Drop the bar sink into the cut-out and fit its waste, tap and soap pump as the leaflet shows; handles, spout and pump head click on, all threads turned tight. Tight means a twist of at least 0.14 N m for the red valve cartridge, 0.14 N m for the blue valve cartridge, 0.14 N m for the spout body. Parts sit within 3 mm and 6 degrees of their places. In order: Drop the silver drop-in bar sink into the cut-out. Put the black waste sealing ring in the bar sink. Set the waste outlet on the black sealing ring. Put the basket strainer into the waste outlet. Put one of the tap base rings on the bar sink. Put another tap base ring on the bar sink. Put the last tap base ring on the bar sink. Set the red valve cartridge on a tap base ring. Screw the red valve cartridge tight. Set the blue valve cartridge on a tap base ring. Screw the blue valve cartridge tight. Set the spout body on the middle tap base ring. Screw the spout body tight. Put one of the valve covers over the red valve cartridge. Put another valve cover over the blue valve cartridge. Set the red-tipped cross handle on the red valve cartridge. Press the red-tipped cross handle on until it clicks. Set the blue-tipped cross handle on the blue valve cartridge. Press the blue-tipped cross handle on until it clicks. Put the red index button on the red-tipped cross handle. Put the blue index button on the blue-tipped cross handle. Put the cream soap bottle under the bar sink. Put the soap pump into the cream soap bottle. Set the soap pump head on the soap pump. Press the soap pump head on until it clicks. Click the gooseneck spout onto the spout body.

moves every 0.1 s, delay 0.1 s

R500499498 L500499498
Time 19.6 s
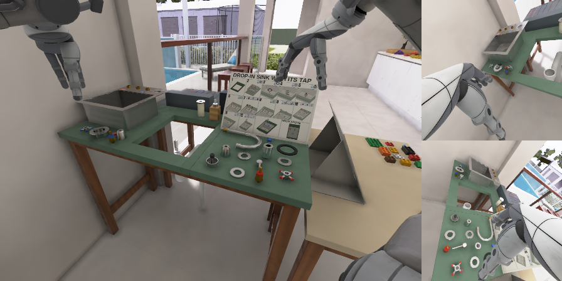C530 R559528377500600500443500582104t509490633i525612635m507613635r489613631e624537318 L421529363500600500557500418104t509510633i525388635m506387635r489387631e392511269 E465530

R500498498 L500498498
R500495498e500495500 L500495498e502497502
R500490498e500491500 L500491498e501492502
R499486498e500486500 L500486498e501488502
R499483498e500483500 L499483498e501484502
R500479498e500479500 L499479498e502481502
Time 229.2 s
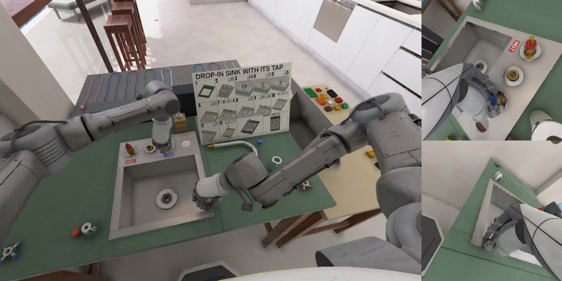C550 R498657310500600500400500500005t517540634i526561636m507561635r489544571e603578331 L453651375504591542509458590027t515471634i526430635m507426635r489453560e405582310 E488550

L504500500500449500500r500501503
L503500501500448500500r500502506
L502500501500448500500i500499500r500503507
L502499501500448500500r500502507
L502499502501449500500r500501505
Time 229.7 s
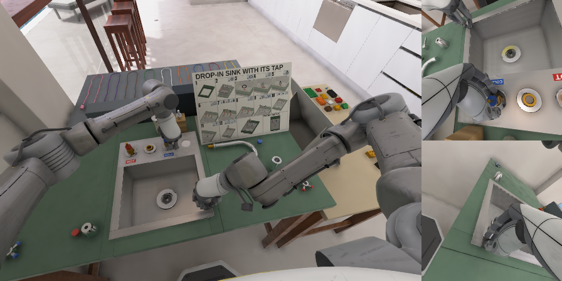C550 R498657310500600500400500500005t517540634i526561636m507561635r489544571e603578331 L453652376469591528433458561032t515474634i526426635m507425635r489455566e407588308 E488550

L502499503501449500500
Rt499495502 L501499503501449500500r500500502e499509495
L500500503501449500500
L498499503501449500500
L498500502500450500500
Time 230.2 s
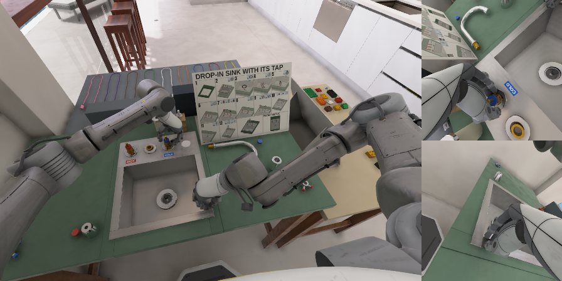C550 R498657310500600500400500500005t517540635i526561636m507561635r489544571e603578331 L454651376458590491412457481033t515474634i526425635m507425635r489456571e406594305 E488550

L498499502500458500500
L499500501501470500500
L499499500501484500500
hold
hold
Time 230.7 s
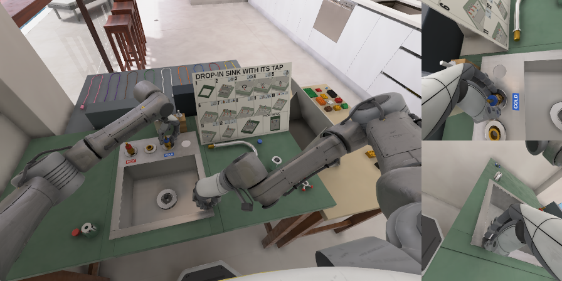C550 R498657310500600500400500500005t517540635i526561636m507561635r489544571e603578331 L454651377472591468441458431033t515474634i526425635m507425635r489456571e406599302 E488550

Rt499496500
Lt500497500i500501500m500502500
Lt501494500i500504500m500505500
L500499499500501500500t501491500i500508500m500508500
L500500499500503500500t501495500i500510500m500501500
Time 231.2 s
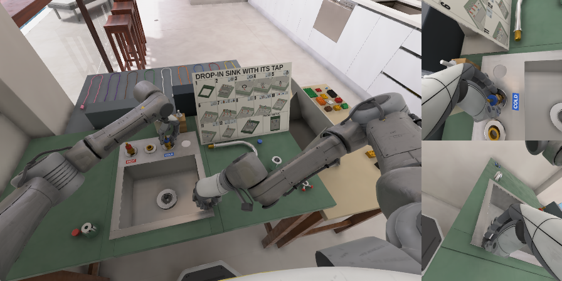C550 R498657310500600500400500500006t517539634i526561636m507561635r489544571e603578331 L454651376472591468441458431027t515470634i526428635m507427636r489456571e406599302 E488550

L500500498500507500500t500501500i499504500m500500499
L500500497500516500500t501495499i499500500m500504499
L501500497500526500500t501487497i499503499m500507498r500500498
L501500496500539500500t502480494i499508497m499511497r500500497
L500500495500548500500t502478493i499509497m499512496r500500497
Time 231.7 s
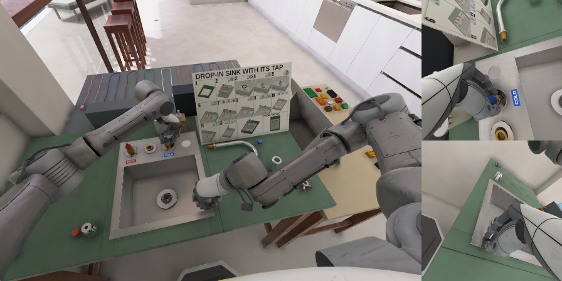C550 R498657310500600500400500500005t517539634i526561636m507561635r489544571e603578331 L454651376464591478423458452022t515468635i526432636m507428636r489456570e406597303 E488550

Rt499497501 L500500494499552500500t502478493r500500497
L499500494499553501500t502479493r500500497
L498500495499553501500t502479493r500500497
L497500495500553500500t502479493r500500497
L496500495500553500500t502479493r500499497
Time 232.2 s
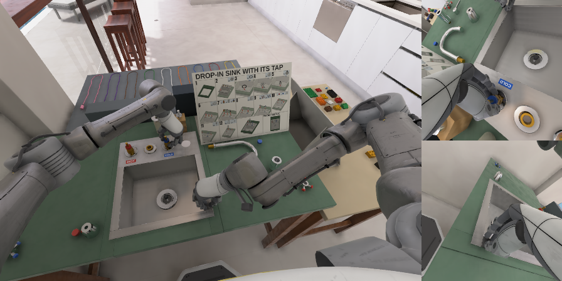C550 R498657310500600500400500500005t517540634i526561636m507561635r489544571e603578331 L454652376461591517417458536021t516468634i526433635m506429636r489456565e406590307 E488550

Rt499497502 L496500496500553501500t501479493r500499497
L496500497500553501500t501479493r500499497
L495500498500553501500t501479494
L495499499500553501500t501479493r500499498
L495500499500551501500t501479493
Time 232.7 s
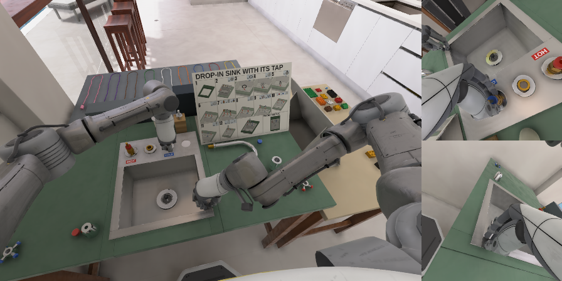C550 R498657310500600500400500500004t517541635i526561636m507561635r489544571e603578331 L453652376494591542483458589021t515468634i526433635m506429636r489455561e405585309 E488550

L496500500501542501500t501479493r499498499
L497500500501531501500t501479493
L498499499501517501500t501479493
Rt499496500 L499499499501506500500t501479493
Lt501478493
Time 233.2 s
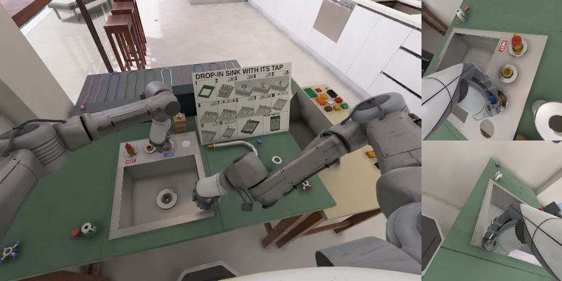C550 R498657310500600500400500500004t517541635i526561636m507561635r489544571e603578331 L453652376516591538535458584021t515468634i526433635m506429636r488453560e404581310 E488550

Lt501479493
Lt500484496i499505499m500509497
Lt500494499i500502500m500503499
Rt499496501 L500499499501498500500t500501500i500499500m500499500
L500500499501495500500
Rt499495501 L501500499500490500500t500501500m500499500
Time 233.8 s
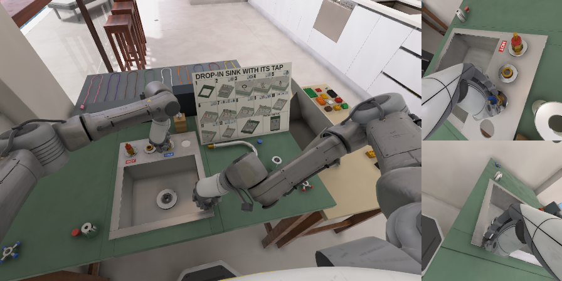C550 R498657310500600500400500500005t517540634i526561636m507561635r489544571e603578331 L453652376516591539534458584023t515469635i526433635m506429636r488453560e404581310 E488550

L502499498500480500500i500499500m500498500e504501501
L502499498501469500500t500502500i500497500m500496500
L503499499501459500500t499504499i500493500m500496500r500501503
L504500499500452499500i500494500m500498500r501503507
L504500500500449499500t500502500r501503507
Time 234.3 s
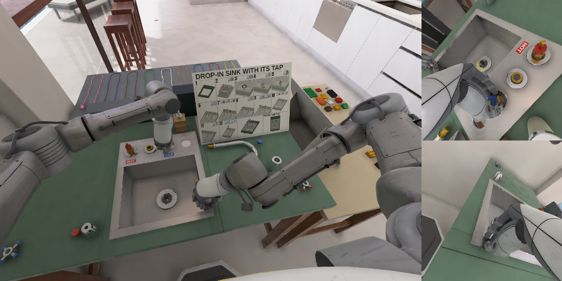C550 R498657310500600500400500500005t517540634i526561636m507561635r489544571e603578331 L453652376497590543494457590029t515472635i526429635m506425636r488453561e405583310 E488550

Rt499496502 L503499501500448500500r501502507
L503499501500448500500r500501505
L503500501500449500500m501500500
Rt499496501 L502500502500449500500
L501500503501448500500
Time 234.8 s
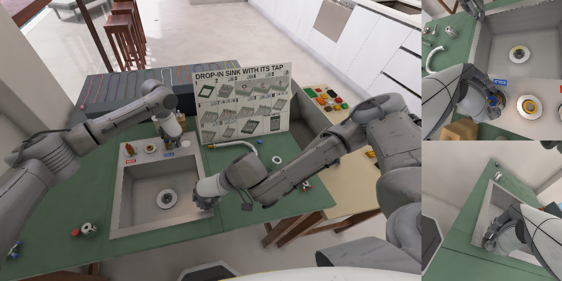C550 R498657310500600500400500500005t517540635i526561636m507561635r489544571e603578331 L454652376464591522423458548034t514474635i526425635m506425636r489457570e407589308 E488550

L500499503501449500500
L500499503501449500500e498509494
L499499503501449500500
L498500503500450500500
L498500502500458500500
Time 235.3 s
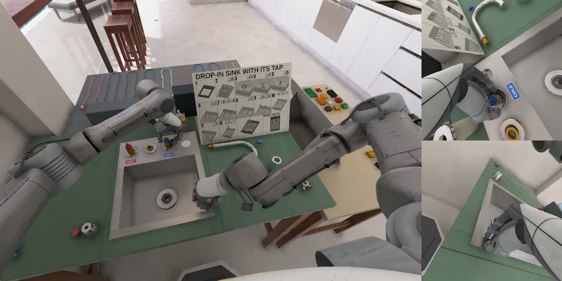C550 R498657310500600500400500500005t517540635i526561636m507561635r489544571e603578331 L454652376460590484417457465033t514474635i526425635m507425636r489457571e406595304 E488550

L498499501501470500500
L499499500501484500500
hold
L500500499500499500500
hold
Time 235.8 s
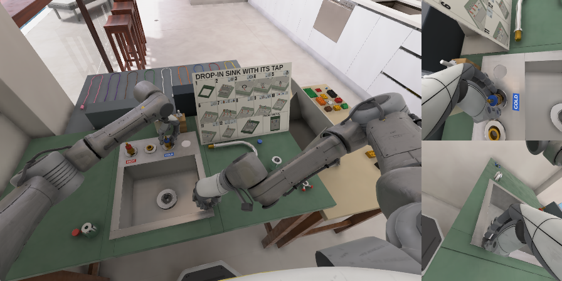C550 R498657310500600500400500500005t517540635i526561636m507561635r489544571e603578331 L454652377472591468441458431033t514474635i526425635m507425636r489457571e406599302 E488550

hold
L500499498500501500500t501497500m500503500
L500499498500502500500t501493500i500504501m500506500
L499499498500504500500t502490500i500508501m500509500
L500499499500507500500t501494500i500511500m500501499
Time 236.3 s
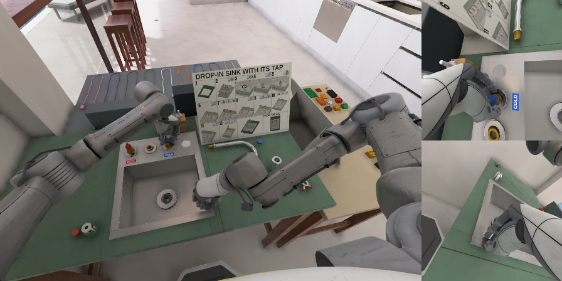C550 R498657310500600500400500500005t517540635i526561636m507561635r489544571e603578331 L454652376472591468441457432030t515472635i526426635m507427636r489457571e406599302 E488550

L500499498500515500500t500499500i500502500m500503499
L500500496500526500500t501491497i499504498m499506497
L500499496500538500500t501485495i498504498m499510497r500500497
Rt499497500 L501499495500548500500t502483494i498507497m500511496
L501499495500553500500t501483495i499508498m500512496r500500497
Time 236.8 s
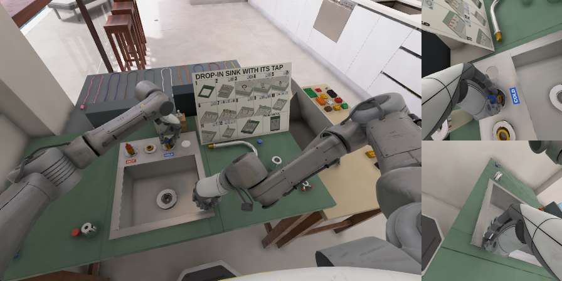C550 R498657310500600500400500500005t517540635i526561636m507561635r489544571e603578331 L454652376462591481419457459021t516467634i526431636m506428636r489457570e405596304 E488550

L500499495500553500500t501485495i499507498m500510496r500500497
L499499495499553500500t501487496i499505499m500509497r500500497
L498499495499553501500t501487496r500500497
L497499495500553501500t500487496r500499497
Rm499500500 L496498496500553500500t500486496r500499497
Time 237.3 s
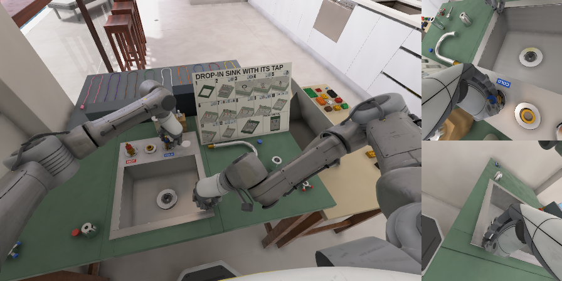C550 R498657310500600500400500500005t517539634i526561636m507561635r489544571e603578331 L454652376463591521420458543021t516467634i525432635m506429636r489457565e406589307 E488550

L496499496500553500500t500486496r500499497
Rt500498501 L496499497500553501500t500486496r500499498
L495498498500553501500t500484495i499505498r500499498
L495498499500551501500t501481494i499506498m500510496r500498499
L496498499500543501500t501479494i499507498m500511496
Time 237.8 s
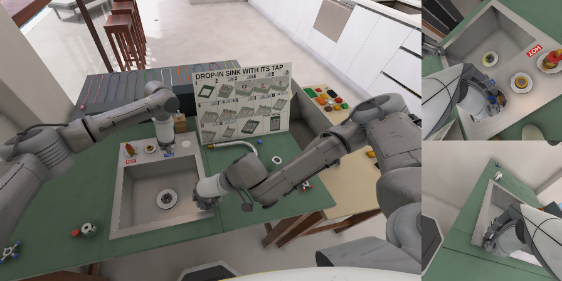C550 R498657310500600500400500500005t517540634i526561636m506561635r489544571e603578330 L453652375497591542492458590021t516468634i525432635m506429636r489455561e405584309 E488550

L497498499500532501500t501480494
Rt499498501m501500500 L498498498500517500500t501480494
L499498498501506500500t500480494
Rt499497502 Lt500480494i499506498
Lt500480493
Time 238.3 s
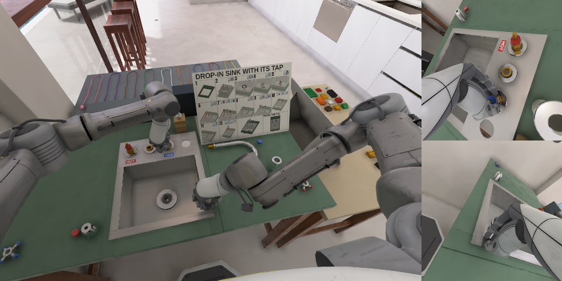C550 R498657310500600500400500501004t517541634i526561636m507561635r489544571e603578330 L453652375517591538535458584020t516467634i526433635m506430636r489454561e404581310 E488550

Lt500485496i499505499m500508497
Lt500495499i500501500m500503499
L500498498501498500500t500501500i500499500m500499500
L500499498501494500500
Rt499496500 L501499498500489500500i500499500m500499500
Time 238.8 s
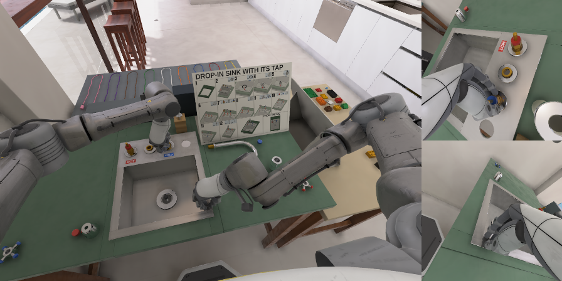C550 R498657310500600500400500500004t517541635i526561636m507561635r489544571e603578331 L453652375516591539534458584023t515470635i526432635m506429636r489454561e404581310 E488550

L502499498500479499500t500500499i500498500m500498500
Rt499495500 L503499499501469500500t500502500i500496500m500496500e505504501
Rt499495501 L503499499501459500500t499504500i500494500m500495500r500501503
L503499499500452500500t499504500m500497500r500502506
L504500499500449499500t500502499m500499499r500503507
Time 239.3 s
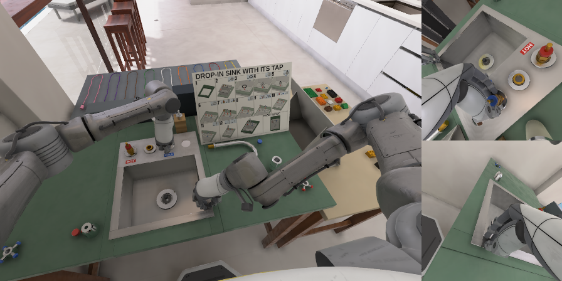C550 R498657310500600500400500500005t517540634i526561636m507561635r489544571e603578331 L453652376493590542486457589031t515473634i526427635m506425636r489454562e405583310 E488550

L504499501500448500500t500500499r500502507
L503499502500448500500t500499500
L502499502501448500500r500500503
L502500502501449500500
L501500502500449499500r500500501
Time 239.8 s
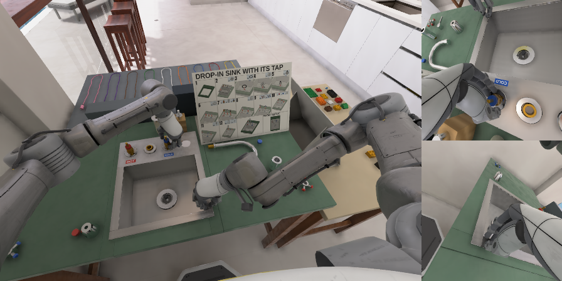C550 R498657310500600500400500500005t517540634i526561636m507561635r489544571e603578331 L454652376462590519419457540033t515474634i526425635m506424635r489457570e406589308 E488550

L501499503500449499500
L500499503501448500500e498509494
L499499503501449501500
L498500503501450500500
L498500502501459500500
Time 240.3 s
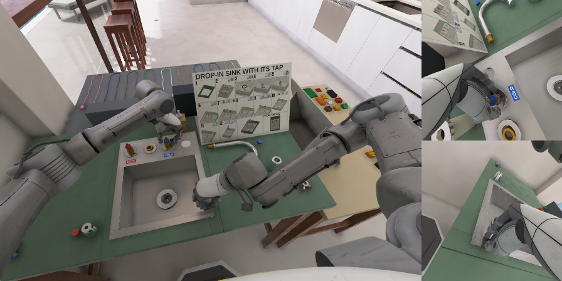C550 R498657310500600500400500500005t517540634i526561636m507561635r489544571e603578331 L454652376462590480420457457033t515474634i526425635m506424635r489457571e405594305 E488550

L498499501500470500500
L499499500500483500500
hold
hold
Rt499496502
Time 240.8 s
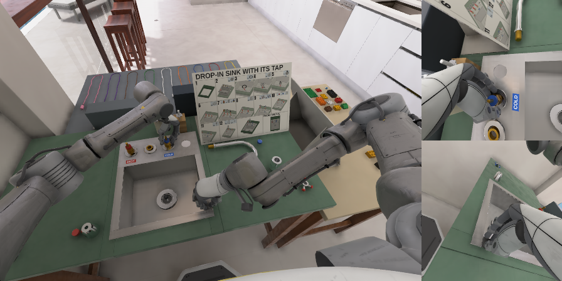C550 R498657310500600500400500500005t517540634i526561636m507561635r489544571e603578331 L454652377473591467442458431033t515474634i526425635m506424635r489457571e406598302 E488550

Lt500498500i500502500m500501500
Lt501495500i500505500m500505500
L500500498500502500500t501492500i500508500m500508500
L500500498500504500500i500507500m500510500
L500500498500507500500t500501500i500505500m501500500
Rt499496500 L500500497500516500500t500499500i499501500m500502499
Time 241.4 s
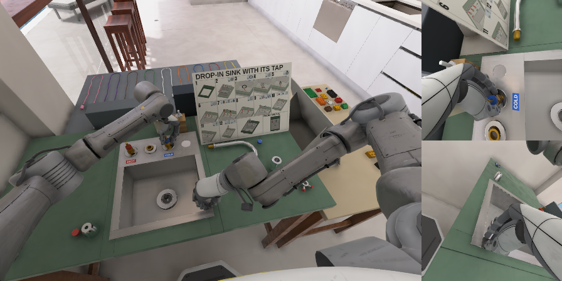C550 R498657310500600500400500500005t517540635i526561636m507561635r489544571e603578331 L454652377472591469440458432023t515469635i526431636m506428636r489457571e406598302 E488550

L500500496500526500500t501491498i499504499m500505498r500500499
L501500495500538500500t502483495i498507497m500509496r500500497
L501500495499548500500t502479493i498510496m500512495
L500500494499553500500t502480494r500500497
L499499494500553500500t501482495i499509498m500511497r500500497
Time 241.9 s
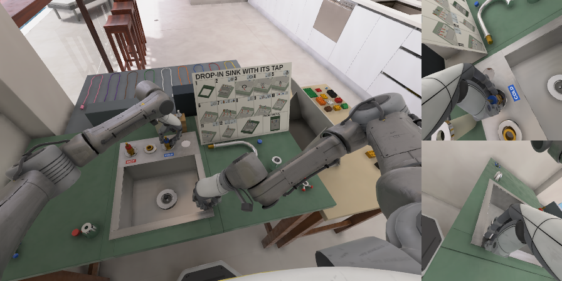C550 R498657310500600500400500500005t517540634i526561636m507561635r489544571e603578331 L454652376459591489413458475022t515468634i525432635m506428635r489457569e405594305 E488550

L498499494500553500500t501486496i499506498m500509497r500500497
Rt499495501 L497499495499553501500t501486496r500500497
L496500495499553501500t501486496i499506498r500499497
L496500496500553501500t501486496r500499497
L495499496500553501500t500485496r500499497
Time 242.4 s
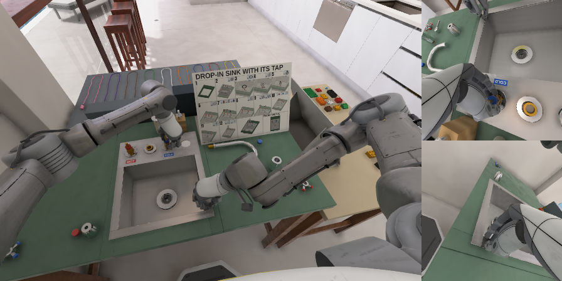C550 R498657310500600500400500500005t517540634i526561636m507561635r489544571e603578331 L454652375468591528431458558022t515469634i525433635m506429636r489456564e406588308 E488550

Rt499495502 L495499497500553501500t500485496i499505499
L495499498500553500500t501483495i499506499r500499498
L495499499500551500500t500484496i499505499
L496499500500542501500t501482495i499506498m500509497r500498499
L497499500500531501500t501480493i499507497m500510496
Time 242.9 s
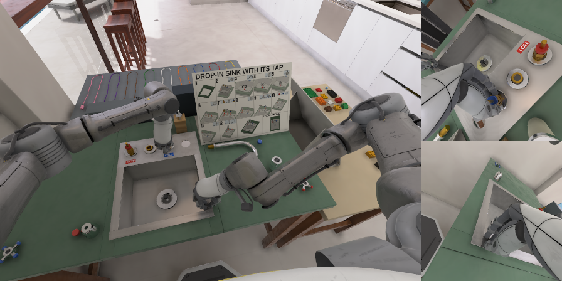C550 R498657310500600500400500500005t517540634i526561636m507561635r489544571e603578331 L453652375505591542509458590022t515469634i525434635m506429635r489455561e404582310 E488550

L499499499500517500500t501478493
L500499499501506500500t501478493i499507498
Lt501479493
Lt500479493
Lt500484495i499505498m500508497
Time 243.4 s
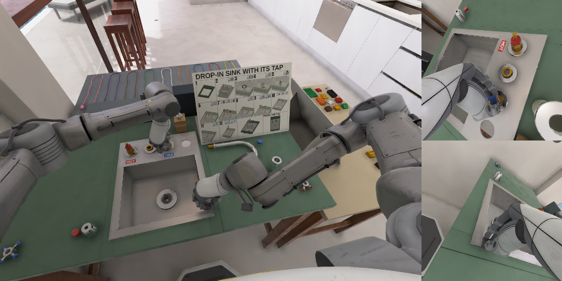C550 R498657310500600500400500500005t517540635i526561636m507561635r489544571e603578331 L453652375517591538536458584021t515469634i526434635m506429635r489453560e404581310 E488550

Lt500495499i500502499m500503499
L500499499501498500500t500501500i500499500m500499500
L500499499501494500500
Rt499494501 L501499498501489499500i500498500m500498500
L502499498500479499500t500501500m500498500
L502499499500469500500t500502500i500497500m500496500e505503501
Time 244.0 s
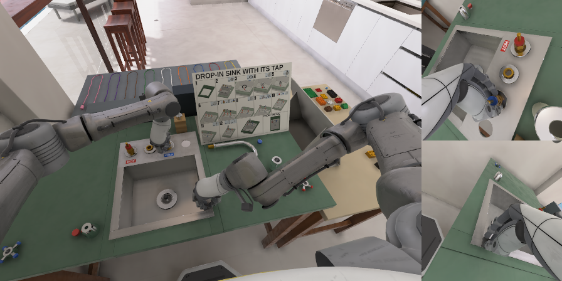C550 R498657310500600500400500500005t517540635i526561636m507561635r489544571e603578331 L453652375513591540528458586025t515471634i526433635m506428635r489453560e404581310 E488550

L503500499500459500500t499504499i500496500m500496500
L504499499500453500500m500498500
Rt499495501 L504499500500449500500t500502500i500496500r500501503
L504499501501448500500r500501505
L503500501501448500500t500499501i500497501r500501506
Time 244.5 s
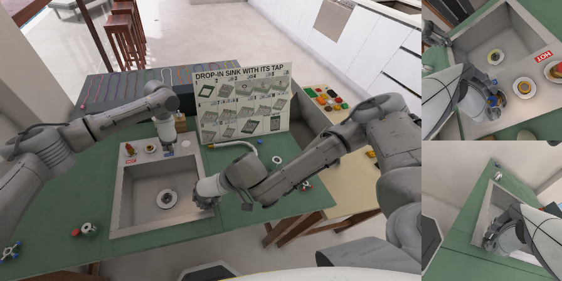C550 R498657310500600500400500500005t517539634i526561636m507561635r489544571e603578331 L453652375482591538461458582033t514475634i526428635m506424635r489454561e406585310 E488550

L502500501500448500500t500499500r500501506
Rt499496501 L502499502500449499500r500501505
L501499503501449500500r500502504
L501499503501449500500r500501503
L500500503500448500500
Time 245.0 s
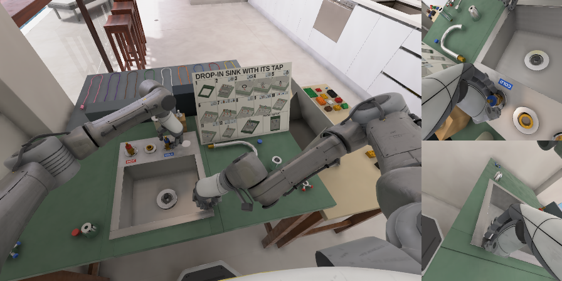C550 R498657310500600500400500500006t517539634i526561636m507561635r489544571e603578331 L454652376458590507411457516033t515474634i526425636m506425635r489456570e406591307 E488550

L499500503500449500500r500500501
Rt499497501 L498499502501451500500e498510493
L498499502501459500500
L498499501501469500500
L500500500501483500500
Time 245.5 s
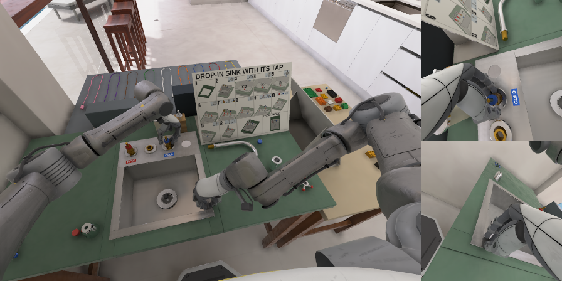C550 R498657310500600500400500500006t517539634i526561636m507561635r489544571e603578331 L454652376468590472432457440033t515474634i526425636m506425635r489456571e405597303 E488550

L500500499
Rt499497501 L500500499500500500500
Rt499498501
Lt500498500i500503500m501502500
L499499499500501500500t501495500i500507500m501505500
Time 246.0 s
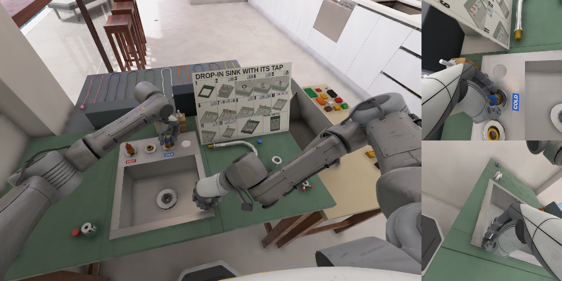C550 R498657310500600500400500500005t517540634i526561636m507561635r489544571e603578331 L454652377473591468442458431033t515474634i526425636m506425635r489456571e405598302 E488550

L499499498500502500500t501492500m500509500
L500499498500503500500t502490500i500507500m500505500
L500500498500506500500t500498500i499503499m500502499
L500500497500515500500t500495498i499505498m500503497r500500498
L501499496500526500500t501489497i499509498m500508497r500500497
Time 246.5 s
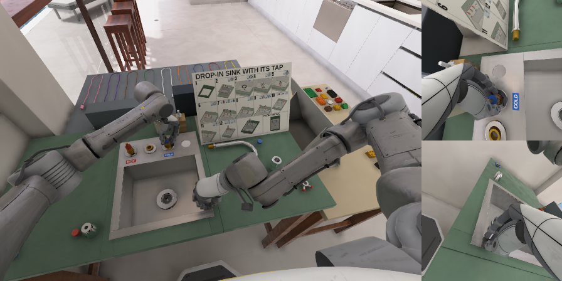C550 R498657310500600500400500500005t517540634i526561636m507561635r489544571e603578331 L454652376471591469438458434023t515469635i526430636m507429636r489456571e405598302 E488550

L501499496500538500500t501488497i499510498m500509498r500500497
L501499495500547500500t501488497i499510498m500510498r500500497
L500499494500551500500t501486496i498510497m499510497r500499497
Rt499496501 L499499494499552500500t501485496
L498499494499552501500t501483495i498510497r500499498
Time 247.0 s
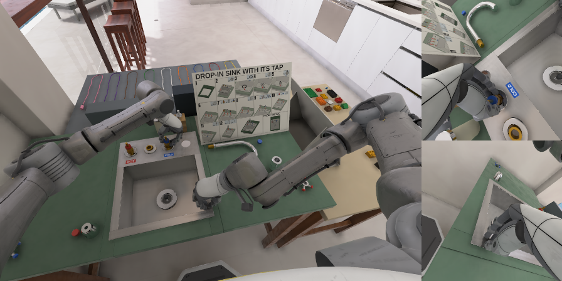C550 R498657310500600500400500500004t517541634i526561636m507561635r489544571e603578331 L454652376458591496410458490022t515468634i526432636m507430636r489456567e405592305 E488550

L497499495500551501500t501482495m500510496
L496499495500551500500t502481494i498511497r500500498
L496498496499552500500t502480494
L496498497499552501500t502479493i498512496m501510495
Rt499495501 L496498497500551501500t501479493i498513496m501511495r500499499
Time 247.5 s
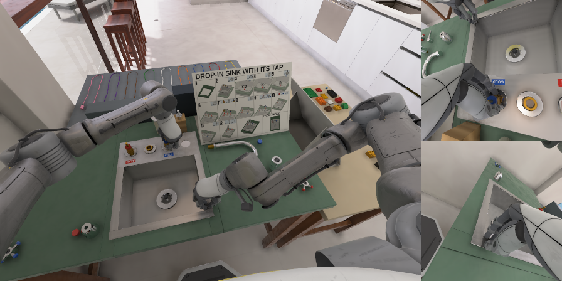C550 R498657310500600500400500500004t517541634i526561636m507561635r489544571e603578331 L453652375473591532439458567020t516467634i526432636m505431636r489455564e405587308 E488550

L495498497500548501500t501478493
L496499497500544501500t501476492i498513496m501512494r500499499
Rt499494501 L495499498500538501500t502475491i498514496
L495499499501532501500t503474491i498515496m500512493r500500499
Rt499493501 L496499500501526501500t503473490m500513492
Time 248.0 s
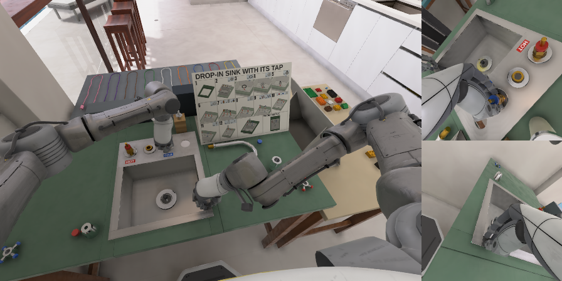C550 R498657310500600500400500500003t517542634i526561636m507561635r489544571e603578331 L453652375505591541508458591020t515468634i525433635m506432637r489454563e404582310 E488550

Rt499493502 L496499501502521500500t503471489i499516495m500513493r500500499
Rt499493502 L496500501502512500500t503470488m500511495r500499499
L497500501t503469488i498517494m500507497
Rt499492502 Lt503469488m500505498r500499499
Lt503469488
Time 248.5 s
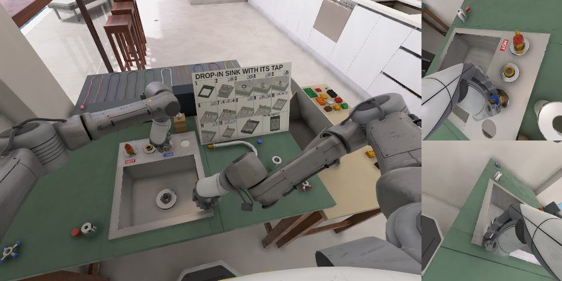C550 R497657311500600501400500500004t517541634i526561636m507561635r489544571e603578331 L453652375517591537535459584018t515468634i525432636m506437633r489453561e404580311 E488550

R501502498t498490502i500502499m500502500 Lt502476492i499514495m500504498
R501495498t497486502i500506499m500506500 Lt501492498i500505499m500501500
R501486501t497481502i500509500m500509501 Lt500501500i500499500m500499500
R505474510500501501500t498490499i500511500m500511500 Lr500500501
R511469521500504500500i500511500m500511500 Lt500501500i500499500m500498500
R518475532500507500500t500496499i500511500m500511500 L498498501
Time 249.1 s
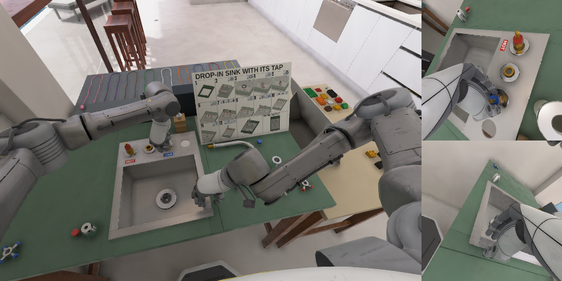C550 R499652312500600500400500501029t514524636i526569635m507570636r489544571e605573331 L453652375517591538535459584021t515471635i525430636m506437633r489453561e404580310 E488550

R524485540500509500500t499493499i500511500m500511500 L498495501t500502500i500498500m500496501
R527491545500512500500t498490499i500511500m500511500 L498488500t499505499i500494499m501490501r500502502
R527492545500515500500t498489500i500511500m500511500 L498479499i500494499m501488501r500503506e496487503
R528492543500518500500t498489500i500512500m500511500 L496467495500496500500t500502499i500496499m501489500r500503507
R532493540500520500500t498491500i500510500m500510500 L492461487499492501500i501500500m500496501r500501506
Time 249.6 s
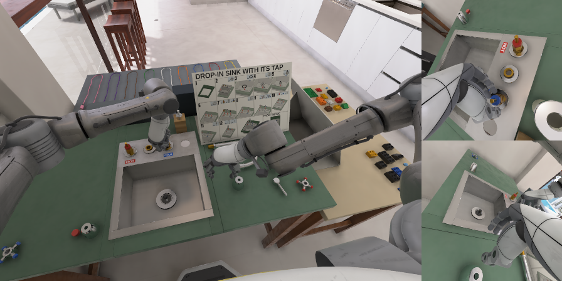C550 R512643333499600500402499520056t513515634i526587635m507587635r489544571e617557325 L453647375517591539535458584033t514475634i525425635m506427635r489455564e402578310 E488550

R537492536501521500500 L485472473497483501500t500499500m500501500r500500504
R541491530501522499500e522490478 L477490461495473501500i500501500
R546491521501521499500e524487474 L474502457492463500500m500502500
R549491510500519500500 L475507460491457499500
R552491500500516500500 L478508465490454498500
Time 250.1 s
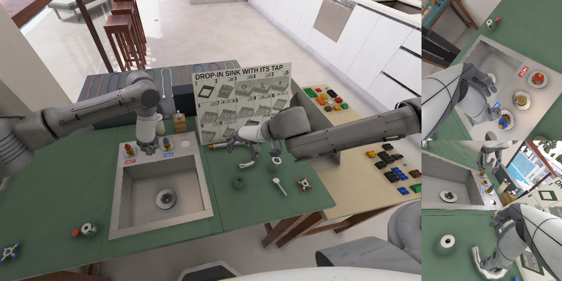C550 R532640352499600500417500555075t511506634i526596635m507597635r489544571e630551313 L443637361501593536502464593034t514475634i525425635m507424635r489456571e388575304 E488550

R552492493501513499500 L481506469491454496500
R550497489501510499500 L482505471491454495500
R546503489500507500500 L481506472492454494500e468508464
R530510493500504500500 L480506472494454492500
R513515496500502500500 L478506471495454491500
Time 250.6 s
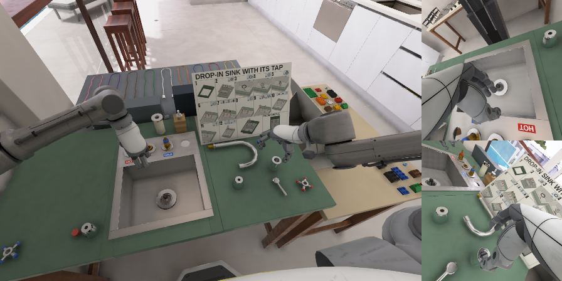C550 R559637349499600501431499573075t511506634i526596635m507597635r489544571e643542292 L432641344486598514429480567034t514474634i525424635m507425635r489456571e372580288 E488550

R502511498 L475508466496455491500
L472510461498457491500
L471514458499463492500
L473518460500471493500
L483520473500481496500
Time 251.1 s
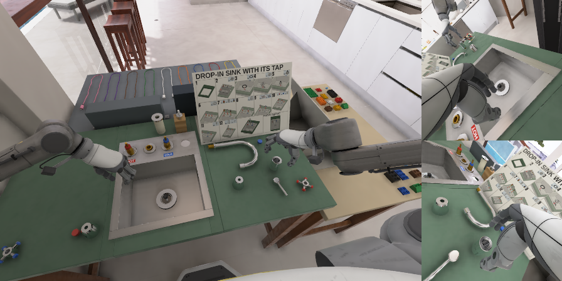C550 R563641349499600500433499574075t511506634i526596635m507597635r489544571e644544291 L420645325496600500400496497034t514474634i525424635m507425635r489456571e354581253 E488550

L493519487500491498500
L498512497500497499500
hold
L500500499
hold
